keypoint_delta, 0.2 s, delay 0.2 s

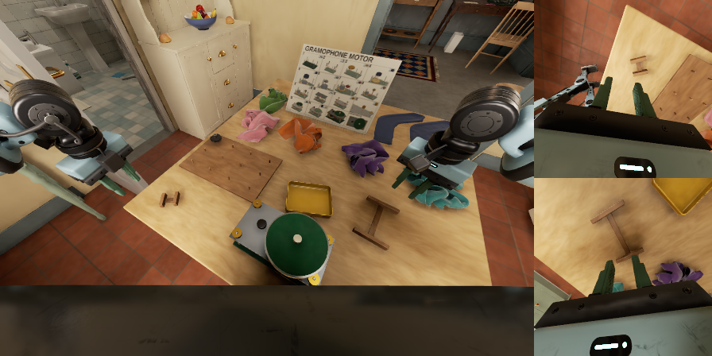R 350 371 256, 1 100 -1, -65 1 76, 31. L -356 365 267, 0 100 1, 34 -1 94, 37. Base. Head 0 52. Camera 536, 0 79 62, 100 0 0

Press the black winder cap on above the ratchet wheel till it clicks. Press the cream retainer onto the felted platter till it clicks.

R513500505501501502501501502 L500500500 B500500500
